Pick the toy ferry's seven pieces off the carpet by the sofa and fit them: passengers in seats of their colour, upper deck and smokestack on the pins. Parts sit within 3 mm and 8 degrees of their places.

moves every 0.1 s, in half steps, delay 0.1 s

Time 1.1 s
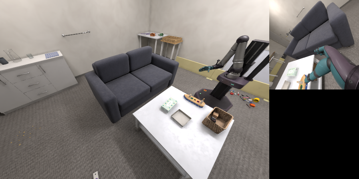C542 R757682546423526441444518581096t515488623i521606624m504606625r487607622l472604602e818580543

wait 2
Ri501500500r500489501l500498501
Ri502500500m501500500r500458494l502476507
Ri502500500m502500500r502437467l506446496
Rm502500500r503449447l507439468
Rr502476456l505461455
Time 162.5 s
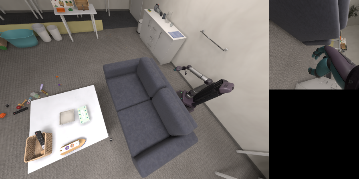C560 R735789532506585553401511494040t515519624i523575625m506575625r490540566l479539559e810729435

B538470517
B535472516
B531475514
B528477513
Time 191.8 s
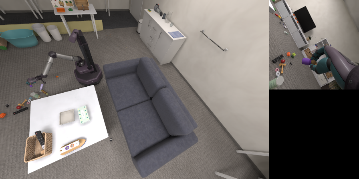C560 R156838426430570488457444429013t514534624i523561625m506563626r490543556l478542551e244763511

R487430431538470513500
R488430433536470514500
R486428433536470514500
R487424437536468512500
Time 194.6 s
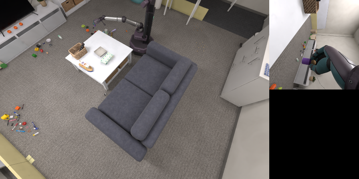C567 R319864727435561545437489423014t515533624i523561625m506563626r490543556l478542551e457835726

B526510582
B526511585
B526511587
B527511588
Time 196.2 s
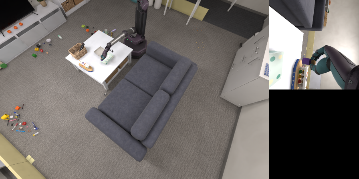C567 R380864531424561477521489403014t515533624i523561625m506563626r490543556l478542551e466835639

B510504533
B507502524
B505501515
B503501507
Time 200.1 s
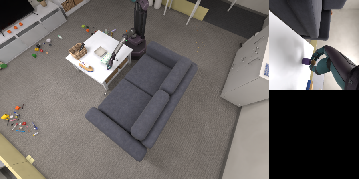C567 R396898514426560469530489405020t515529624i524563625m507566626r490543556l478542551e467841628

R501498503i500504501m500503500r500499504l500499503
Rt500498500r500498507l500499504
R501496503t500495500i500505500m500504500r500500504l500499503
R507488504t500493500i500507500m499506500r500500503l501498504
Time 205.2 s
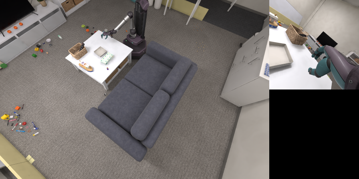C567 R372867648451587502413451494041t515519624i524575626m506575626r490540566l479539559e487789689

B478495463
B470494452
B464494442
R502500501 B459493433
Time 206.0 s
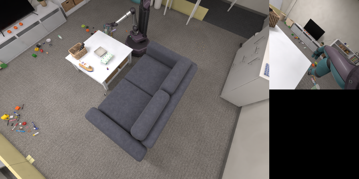C567 R376867711453587516415451519041t515519624i524575626m506575626r490540566l479539559e498789716

B451493420
B453493423
B457493429
B462493437
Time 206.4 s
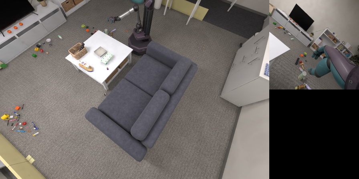C567 R391867757458587526422451538041t515519624i524575626m506575626r490540566l479539559e511789735

B468494446
B474495457
B481497469
B489498482
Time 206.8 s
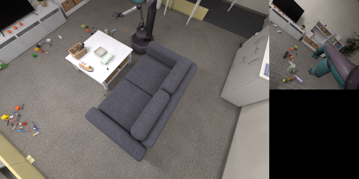C567 R409867789463587533429451551041t515519624i524575626m506575626r490540566l479539559e525789747

hold
hold
hold
hold
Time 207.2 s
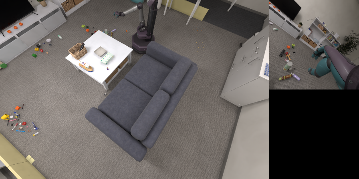C567 R412867792464587534430451553041t515519624i524575626m506575626r490540566l479539559e525789747

hold
R510528522494510505500
R519560546489522507500
R531592568484532512500
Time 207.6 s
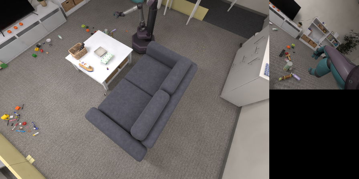C567 R412869794464587533432451555041t515519624i524575626m506575626r490540566l479539559e525790747

R535604576481536513500
R540610580481538515500
R542612580481540515500
R544614579483540515500
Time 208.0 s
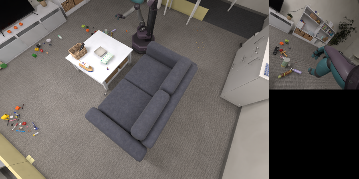C567 R418886806464588531449453572041t515519624i524575626m506575626r490540566l479539559e514793748

R545612575483540515500
R548614574483540515500
R550612574483540515500
R552614573484540518500
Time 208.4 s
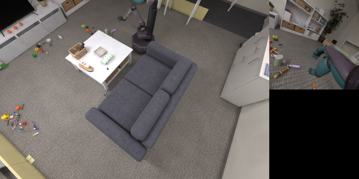C567 R425905819464588531470458586041t515519624i524575626m506575626r490540566l479539559e500799751

R553614571484540518500
R556614568486540519500
R558614569486540519500
R559614565486540519500
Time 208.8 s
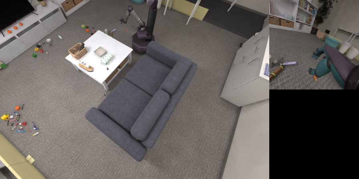C567 R435926832462587531498465594041t515519624i524575626m506575626r490540566l479539559e483813762

R559614565486540519500
R562614562488540519500
R563614560488540519500
R565614558488540519500
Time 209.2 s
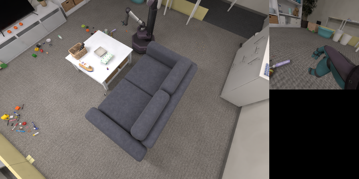C567 R443943841460585533520473594041t515519624i524575626m506575626r490540566l479539559e476823770

R564614556488540519500
R567616555490540520500
R567616553490540520500
R568616549490540520500
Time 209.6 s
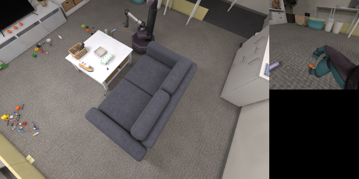C567 R454962851459583537544483588041t515519624i524575626m506575626r490540566l479539559e471839783

R568616549491540520500
R569618547491540520500
R566618544492538518500
R549620543493532517500
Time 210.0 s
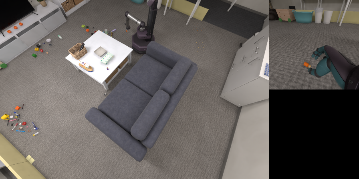C567 R466984860458580543566495575041t515519624i524575626m506575626r490540566l479539559e471860798

R530618539496524511500
R508606534498514508500
R494584525
R493552517
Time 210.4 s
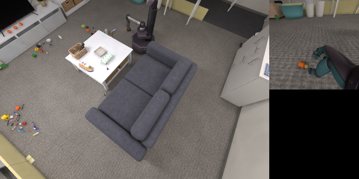C567 R469999866459579546574500567041t515519624i524575626m506575626r490540566l479539559e474875803

R494524506
hold
hold
hold
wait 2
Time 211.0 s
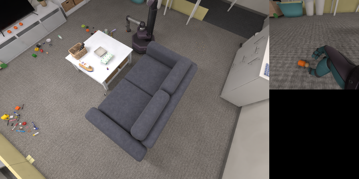C567 R468999867459579545574500567041t515519624i524575626m506575626r490540566l479539559e475881804

hold
R498498499
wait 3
R493516510500502500500t500501500i500499500m500499500
R483534520t501505499i500497499m500497499l500501500
R476552530t500504500i500496500m500496500
R473556531502502501500t500505499m500497499
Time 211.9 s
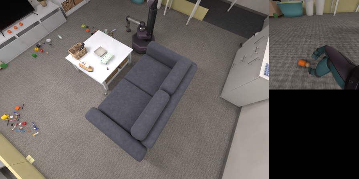C567 R467999869459579546575500567039t515520624i524573625m506574625r490540566l479539559e475884804

R478550529t500501500m500498500
R483540520t500504499i500498499m500497499
R489522513t500499501i500500499m500500501
Ri500501500
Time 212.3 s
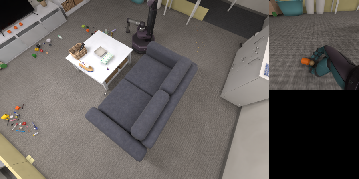C567 R463999873459579547575500566031t515524624i524570625m506570625r490540566l478539559e478895805

hold
Rt500505500i500497501m500497501
Rt500506500i500496500
Rt500506500i500495500m500496501
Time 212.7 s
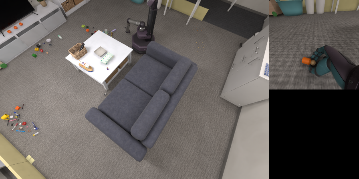C567 R463999874459578547575499566030t515524625i524570625m506568625r490540566l478539559e479896806

Rt500505500i500494500m500495500
R499502497t500505500m500495500
Rt500505500i500495500m500495500
Rt500500499i500494500m500499500
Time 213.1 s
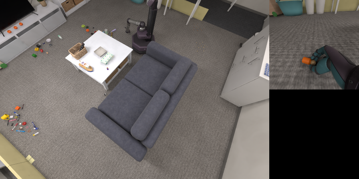C567 R463999874459578547575499566018t515531625i524564626m506565625r490540566l478539559e479896806

Ri500494500
Rt500507498i499498499m499497499
Rt501513497i499498498m499494498r500500497l501500498
Rt502517496i499497498m499492497
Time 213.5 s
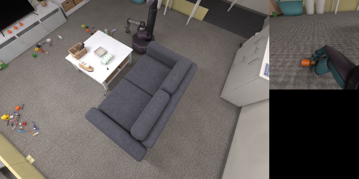C567 R463999874459578547575499566015t515531624i524559626m507565625r490540566l478539559e479896805

Rt501514496i499495498m499491497r500500497l501500497
Rm500492497r500500497
Ri499494498r500500497l500500498
Rr500500497l500500498
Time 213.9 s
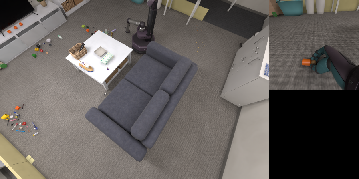C567 R462999874459578547575499566012t516535624i524560625m506565625r490540562l479540556e479896805

hold
Rt500512496m499491497r500501497l500501498
R499488497
R499466497r500501498l500501498
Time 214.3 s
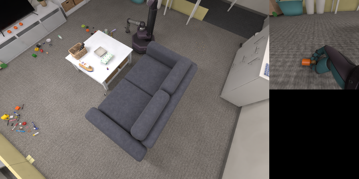C567 R463999874459578547575499566012t515535624i524560625m507565625r490540559l479540554e479896805

R492434493501496498500
R480404483502486494500t500508497i499498499m500492497r499501498l500501498
R464390468503476490500
R452388453504466487500t500508498
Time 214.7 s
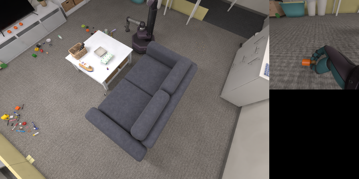C567 R461999872459579545572498569013t515534624i523559625m506564625r490541557l478541552e476888805

R444392445505460483500t501510497i500497499r500502499
R441398440506456481500t501512497i500496499m499492497
R440402437506454481500t501513496m499491497
R443406434508454482500
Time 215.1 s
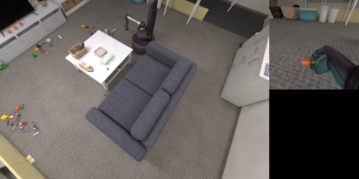C567 R450988862457582537551489585012t515534624i524559625m506564625r490543555l478542551e469866795

R444406432508454482500t500510497i499497499m500492497
R444408430508454482500t500508498i499498500
R446408431507454483500
R449410429509454484500m500493497
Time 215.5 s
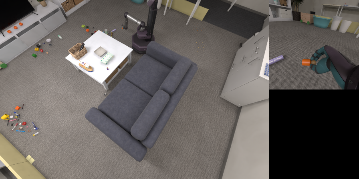C567 R442974852457585530529481594013t515534624i523559625m506564625r490543555l478542551e467855788

R450412426509454484500t500509497
R451414424511454485500
R451414422511454485500
R454416420511454485500
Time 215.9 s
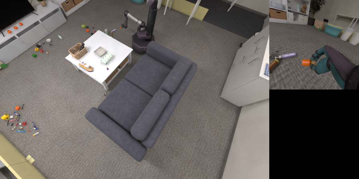C567 R434960839458588524502474597013t515534624i523559625m506564625r490543555l478542551e468841778

R456416419511456485500
R459420418511456485500
R460420414511454485500
R461422412511454485500
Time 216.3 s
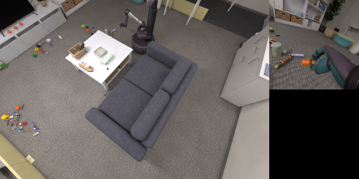C567 R426945824461590519471469591013t515534624i523559625m506564625r490543555l478542551e473826766

R461422410512454487500
R464424409512454487500
R468426408512454487500
R471426407512454487500
